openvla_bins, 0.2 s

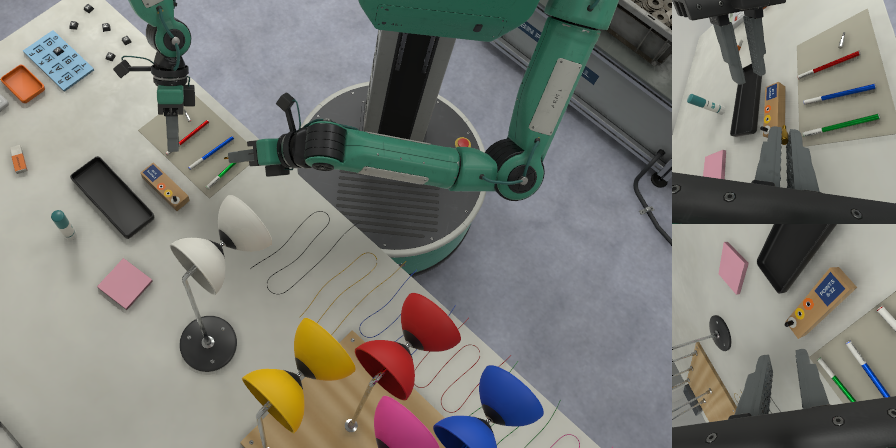R -321 -160 1481, -5 91 42, -17 -42 89, 23. L -193 -131 1471, -84 5 55, 54 -10 83, 7. Camera 1437, 6 -40 -91

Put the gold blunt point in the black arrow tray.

146 126 121 134 183 125 54 128 128 128 128 128 128 1
